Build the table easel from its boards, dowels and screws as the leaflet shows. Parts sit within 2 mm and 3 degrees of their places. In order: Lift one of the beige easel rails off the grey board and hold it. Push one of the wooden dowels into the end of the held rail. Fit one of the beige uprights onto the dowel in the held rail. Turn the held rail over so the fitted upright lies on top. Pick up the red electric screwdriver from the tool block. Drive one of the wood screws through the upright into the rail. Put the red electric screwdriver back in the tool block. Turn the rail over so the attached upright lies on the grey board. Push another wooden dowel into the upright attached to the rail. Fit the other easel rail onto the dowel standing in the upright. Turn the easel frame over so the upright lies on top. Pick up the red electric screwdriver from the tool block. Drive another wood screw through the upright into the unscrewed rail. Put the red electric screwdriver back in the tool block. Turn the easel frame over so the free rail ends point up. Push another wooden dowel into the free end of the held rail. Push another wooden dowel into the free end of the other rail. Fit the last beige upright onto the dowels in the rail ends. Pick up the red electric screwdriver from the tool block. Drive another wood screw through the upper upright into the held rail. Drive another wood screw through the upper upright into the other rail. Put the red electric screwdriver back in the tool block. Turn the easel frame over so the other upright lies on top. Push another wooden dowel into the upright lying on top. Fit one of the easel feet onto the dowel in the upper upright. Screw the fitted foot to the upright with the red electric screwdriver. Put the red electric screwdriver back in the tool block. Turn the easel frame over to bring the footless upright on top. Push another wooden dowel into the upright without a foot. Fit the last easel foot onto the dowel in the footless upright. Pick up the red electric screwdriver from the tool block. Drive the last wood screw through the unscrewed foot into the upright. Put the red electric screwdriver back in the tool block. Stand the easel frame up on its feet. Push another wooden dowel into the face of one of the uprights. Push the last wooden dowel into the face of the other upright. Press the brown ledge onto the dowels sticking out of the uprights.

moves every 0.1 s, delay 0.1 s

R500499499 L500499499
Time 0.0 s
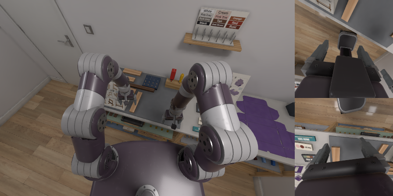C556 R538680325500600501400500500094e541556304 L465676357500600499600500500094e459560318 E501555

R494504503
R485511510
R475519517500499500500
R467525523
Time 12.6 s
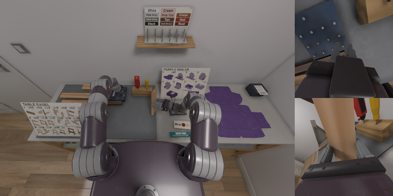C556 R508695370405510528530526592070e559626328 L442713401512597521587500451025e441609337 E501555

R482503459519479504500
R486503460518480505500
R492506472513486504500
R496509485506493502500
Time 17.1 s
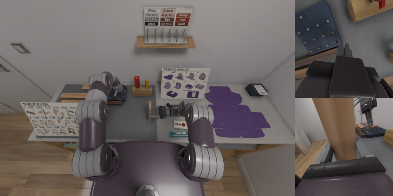C556 R502700353400499499499499600070e556639325 L451702394512597522587501451006e448591334 E501555

L535471470
L535471470498501500500
L535471471
L535471471
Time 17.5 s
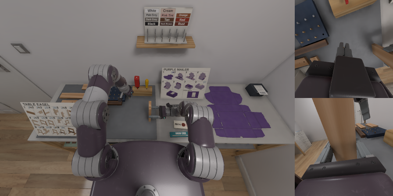C556 R501700353400499499499499600070e556639325 L467689381511597522587501451006e458574327 E501555

L535471470
L535471471
L535471471
L536470471
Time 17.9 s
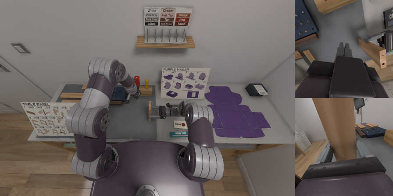C556 R501700354400499499499499600070e556639326 L482677369511597521587501451006e467561316 E501555

L536470470
L535471471
L534473471
L531479474
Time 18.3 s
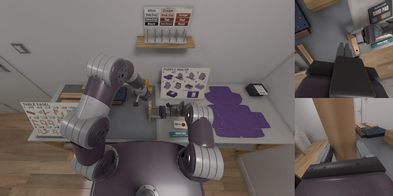C556 R501700354400499499499499600070e556639326 L498664357511597521587501450006e474551304 E501555

L519494484
L507508493
L501511499500500499500
L500506500
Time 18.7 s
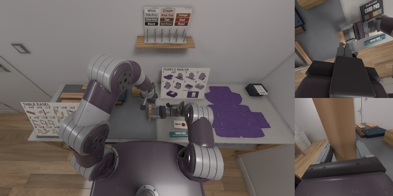C556 R501700354400499500500499600070e556639326 L504663351511597520587500450006e476551303 E501555

R499501499
hold
hold
hold
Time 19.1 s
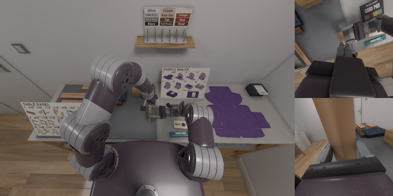C556 R501700354400499500500499600070e556639326 L504664351512597521587500450006e477551303 E501555

hold
hold
L499500499
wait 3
L499499499
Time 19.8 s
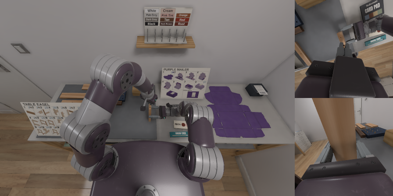C556 R501700354400499500500499600070e556639326 L504664351512597521587500450006e477552303 E501555

hold
hold
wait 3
L499502498
L499506498
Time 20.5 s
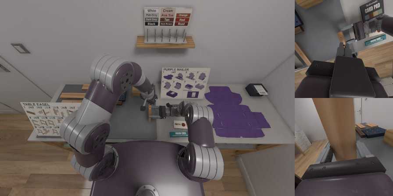C556 R501700354400499500500499600070e556639326 L504664351512597521587500450006e477552303 E501555

L500508498500500499500
L500508498500499499500
L500506498
L500505498
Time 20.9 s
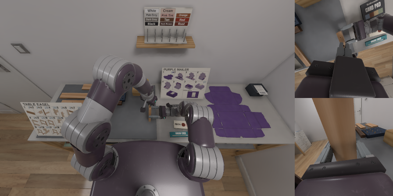C556 R501700354400499500500499600070e556639326 L504668350512597521587499451006e478554305 E501555

L499505498
L499504499
L500503500
L500503500
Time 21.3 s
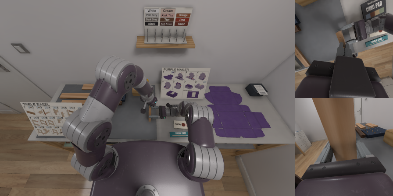C556 R501700354400499500500499600070e556639326 L504670350512597521587499451006e478555306 E501555

hold
L499504499
hold
hold
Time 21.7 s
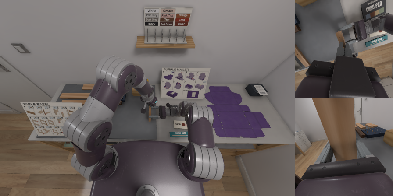C556 R501700354400499500500499600070e556639326 L505670351512597521587500451006e478555306 E501555

L499501499
L499498500
L499497500
L500496501
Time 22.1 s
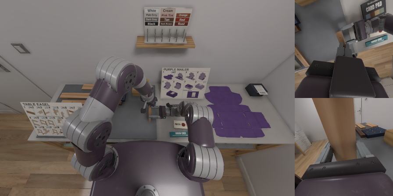C556 R501700354400499500500499600070e556639326 L504669350512597521587499451006e478554305 E501555

L500498500
L500501500
L499502499
L499502499
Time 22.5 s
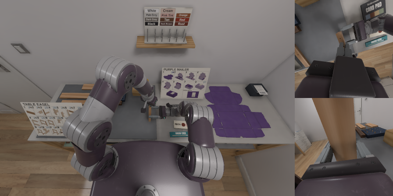C556 R501700354400499500500499600070e556639326 L505670351512597521587499451006e478555306 E501555

L499503499
L500504499
hold
hold
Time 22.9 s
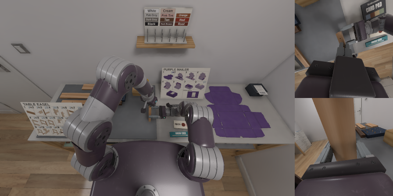C556 R501700354400499500500499600070e556639326 L505670351512597521587500451006e478555306 E501555

hold
L499501499
L499498499
L500496500
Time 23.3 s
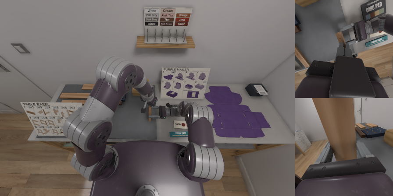C556 R501700354400499500500499600070e556639326 L505670351512597521587499451006e478555306 E501555

hold
L500499500
L499501500
L499502499
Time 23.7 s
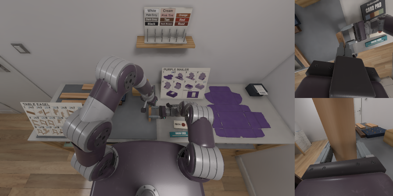C556 R501700354400499500500499600070e556639326 L505669351512597521587499451006e478554305 E501555

L499502499
L499503499
L499503499
hold
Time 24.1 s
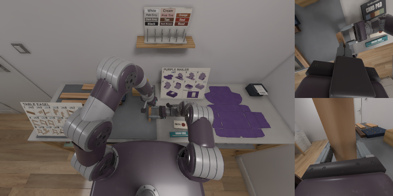C556 R501700354400499500500500600070e556639326 L505670351512597521587499451006e478555306 E501555

hold
hold
L499503500
L499505499
L499503500
